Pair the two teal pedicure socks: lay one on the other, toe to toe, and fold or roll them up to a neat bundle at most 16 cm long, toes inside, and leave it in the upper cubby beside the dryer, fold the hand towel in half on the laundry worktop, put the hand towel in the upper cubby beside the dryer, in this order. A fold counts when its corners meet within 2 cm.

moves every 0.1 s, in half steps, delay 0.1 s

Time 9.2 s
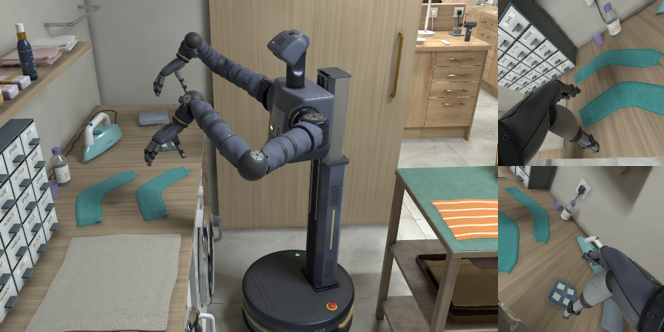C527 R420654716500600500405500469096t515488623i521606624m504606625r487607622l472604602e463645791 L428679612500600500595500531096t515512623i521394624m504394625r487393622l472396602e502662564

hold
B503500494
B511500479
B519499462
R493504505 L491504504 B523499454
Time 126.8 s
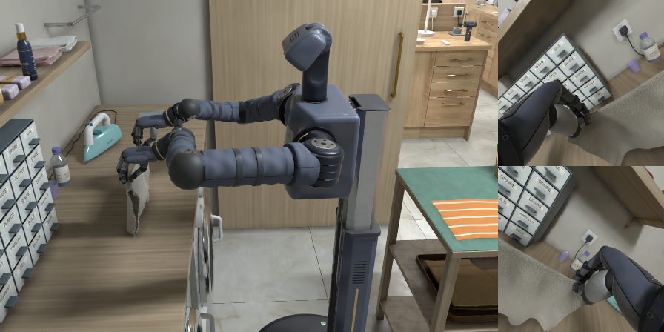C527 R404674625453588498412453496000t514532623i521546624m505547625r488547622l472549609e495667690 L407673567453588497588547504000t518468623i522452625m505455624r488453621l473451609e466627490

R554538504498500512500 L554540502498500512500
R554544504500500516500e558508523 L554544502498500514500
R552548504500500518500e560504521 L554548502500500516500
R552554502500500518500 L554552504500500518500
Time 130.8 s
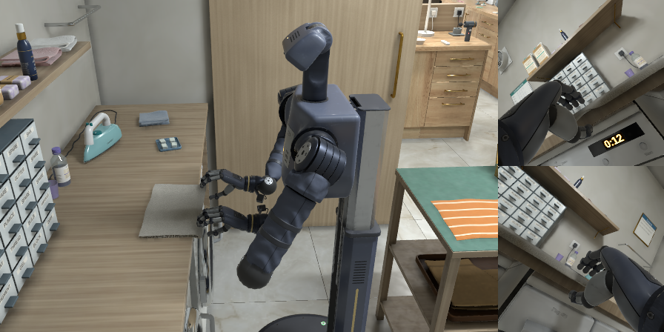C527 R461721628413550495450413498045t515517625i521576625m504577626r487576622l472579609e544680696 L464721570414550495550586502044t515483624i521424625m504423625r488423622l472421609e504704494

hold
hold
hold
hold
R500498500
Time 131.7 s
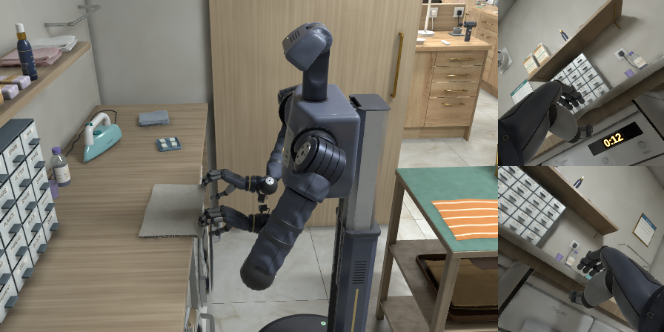C527 R462721628413550495450413498045t515517625i521576625m504577626r487576622l472579609e544680696 L465721570414550495550587502044t515483624i521424625m504423625r488423622l472421609e505705494

hold
R486500500t500506500i500496501m500495500r500495500l500495500 L486500498t500495500i500505500m500505500r500505500l500505500e508502494
R472500498 L472500498e516506490
R468500498t500502500i500499500m500499500 L468500498t500499500i500501500m500501500e518506490
R472498498t500508498i500496499m500497499r500499500 L470498498502502502500t500492499i500504500m500501500e516506492
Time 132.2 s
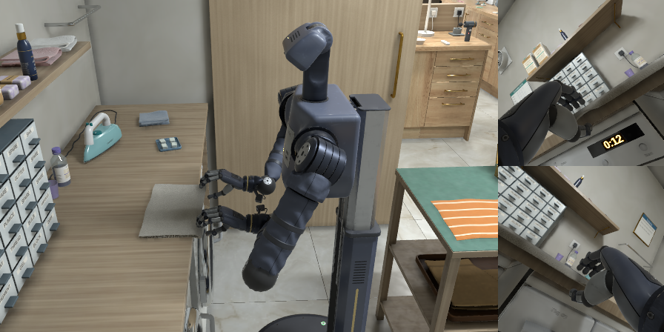C527 R459721628413550495450413498037t515521625i521573626m504573626r487573622l472575609e543681695 L462721570414550495550586502037t515480624i521428625m504427625r488427622l472425609e507706493

R480498498t500501500i500498500m500499500 L478498498t500499500i500501500m500501500e510504494
R486498500502502500500i500499500 L486500498t500494499i500504499m500503499e500500498
R492500500 Lt500502501i500499500m500501500
L498500500
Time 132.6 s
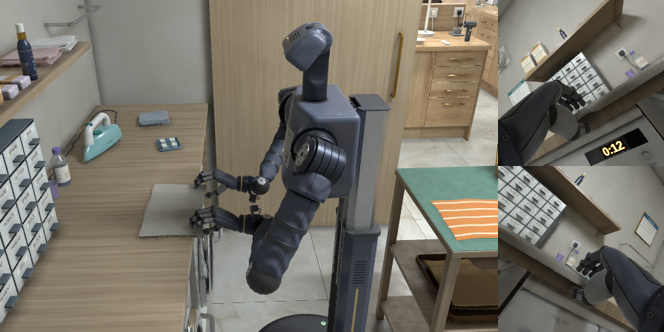C527 R454721628413550496450413498033t515523624i521571626m504572625r487572622l472574609e541683695 L457721570413550496550587502031t515476624i521430625m504428625r488428621l472426609e509707492

hold
Rt500505500i500496500m500495500r500496500l500495500 Lt500496500i500503500m500503500r500504500l500504500
Ri500495500m500494500r500495500 Lt500495500i500504500m500504500r500505500l500505500
Rt500506500i500495500m500494500r500495500l500495500 Lt500495500i500504500m500504500r500505500l500505500
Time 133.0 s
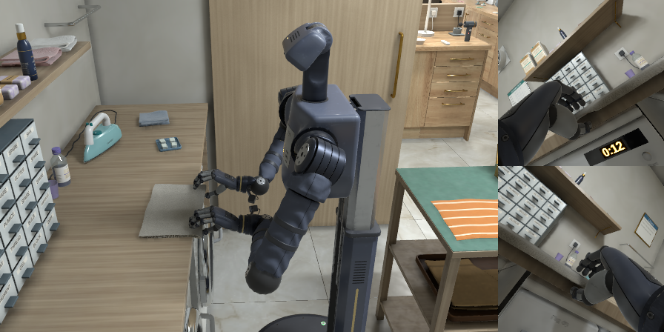C527 R453721628413550497450413498027t515526625i521568625m504568626r487568622l472570609e541683694 L456721570413550496549587502027t515474624i521432625m504431625r488431621l472429609e509706492

Rt500505500i500495500m500494500r500495500l500495500 Lt500496500i500504500m500504500r500505500l500505500
Rt500505500i500495500m500494500r500495500l500495500 Lt500496500i500504500m500504500r500505500l500505500
Rt500505500i500495500m500494500r500495500l501495500 Lt500496500i500504500m500504500r500505500l500505500
Rt500505500i500494500m500494500r500495500l501495500 Lt500496500i500504500m500504500r500505500l500505500
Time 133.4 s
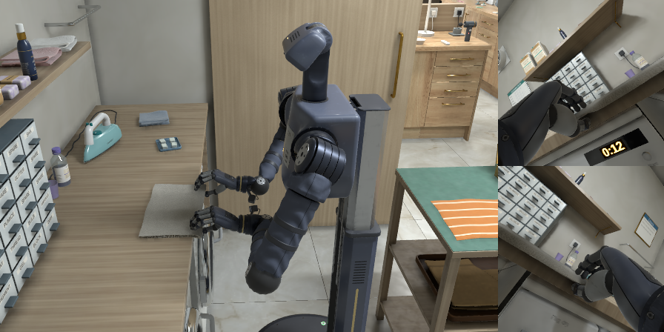C527 R453721628413550496450413498016t515532625i521563626m504561626r487563622l472565609e541683694 L456721570413550496549587502019t515470624i521436625m504436625r488437622l472435609e509706492

Rt500505500i500494500m500494499r500495500l500495500 Lt500496500i500504500m500504500r500505500l500505500
Rt500505500i500494500m500493499r500495500l500495500 Lt500495500i500505500m500504500r500505500l501505500
Rt500506500i500493500m500492499r500494500l500495500 Lt500495500i500505500m500505500r500505500l501505500
Rt500507499i500492499m500497498r500494500l500495500 Lt500495500i500505500m500505500r500505500l500505500
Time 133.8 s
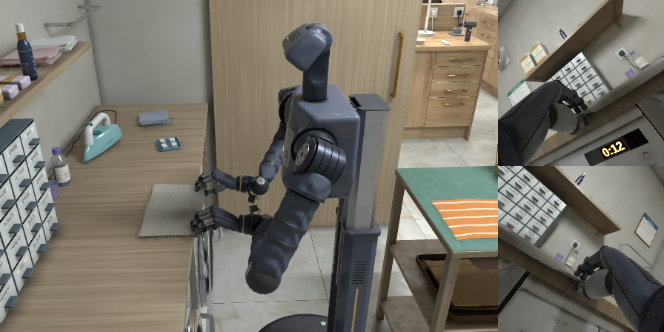C527 R453721628413550496450413498008t515535625i521558627m504558627r487557622l472559609e541683694 L456721570413549496549587502009t515465625i521441626m504440625r488443622l472441609e509706492

Rt500506499i500490498r500494499l500495500 Lt500494500i500506500m500505500r500506500l500505500
Rt500512496i499491497m501493497r500492499l500493500 Lt500493499i500508499m500506499r500506499l500505500
Rt502527489i498483493m501488496 Lt500496499i500510499m500507499r500507499l500505500
Rt505540479i497476489m501485494 Li500505499m501508499r500507499l500504500
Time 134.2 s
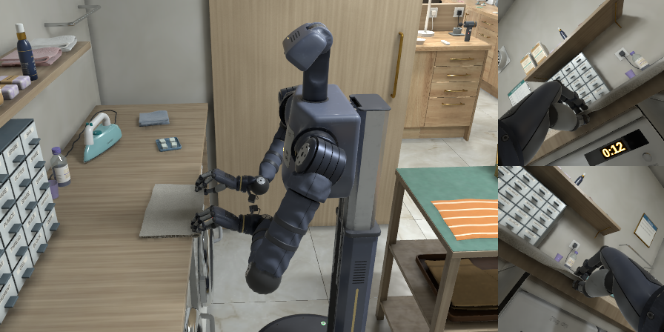C527 R453720628413549497451413498004t516537625i522556627m504557627r486551623l472551609e541683694 L456720570413549496549587502006t515464626i522442627m503443627r487447623l472448609e509706492

Rt505543475i497473486m501484492r502492496 Lt501487496i499509497m501505497r501504498
Rt505541476i497473487r502491496 Lt503469488i498517493m501508495r502506497
Lt505456478i497525488m501512492r502508496
Lt506455474i497528486m501515492r502508496
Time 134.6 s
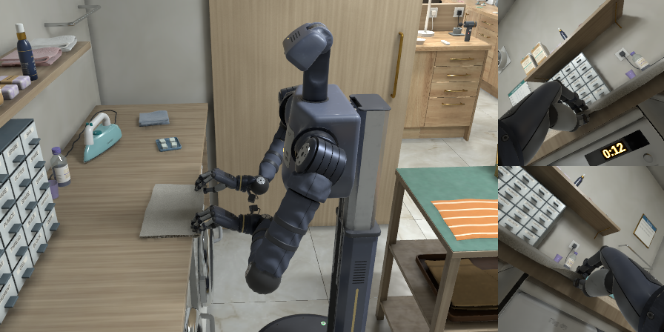C527 R453719628413549497451413497001t516541624i522556627m505557627r486550623l472549609e541683694 L456720570413549496549587502003t515462625i522444627m504444627r487448623l472451609e508706492

Li497528487
Lt506457475
R502508500 L500504500r501507497
hold
hold
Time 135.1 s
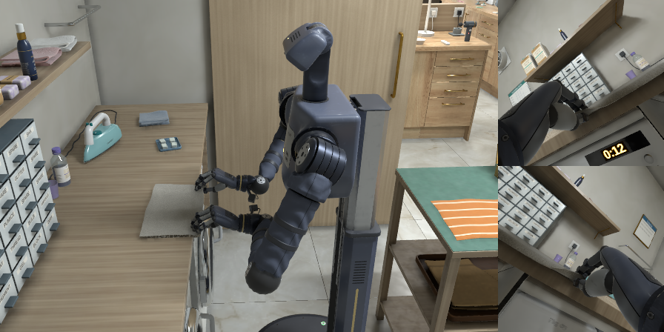C527 R453719628413549497451413497001t516541624i522556627m505557627r486549623l472549609e541682695 L456720570413549496549587502002t515460625i521443627m504443626r488448623l472451609e508706492

hold
L500504500
R502508498
R502506498 L500504500
hold
L500504500
R502506500 L500502500
hold
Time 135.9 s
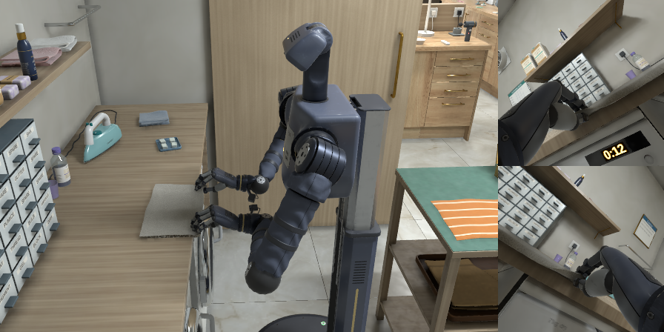C527 R453719628413549497451413497001t516541624i522556627m505557627r486549622l472549609e541682695 L456719570413549496549587502002t515460625i521443627m504443626r488448623l472451609e508706492

R502504498
hold
hold
hold
